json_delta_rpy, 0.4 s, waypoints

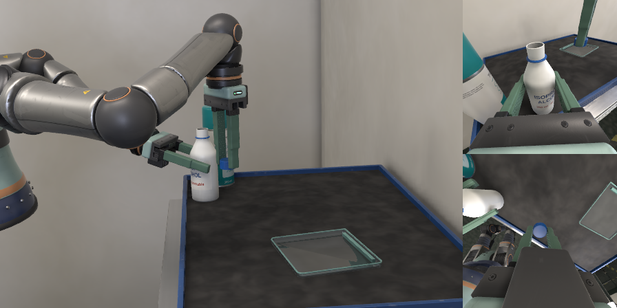R 325 -478 120, 0 0 -100, -23 -97 0, 29. L 401 -360 77, 31 -92 -25, -95 -32 0, 53. Camera -534 -1272 429, 72 65 -25, 67 -75 -4

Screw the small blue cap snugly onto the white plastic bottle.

{"right": {"position": {"x": 53.4, "y": 69.6, "z": 50.1}, "rotation": {"roll": 0.3, "pitch": -0.2, "yaw": -1.4}, "grip": 0.30}, "left": {"position": {"x": 0.2, "y": 0.2, "z": -0.1}, "grip": 0.60}}
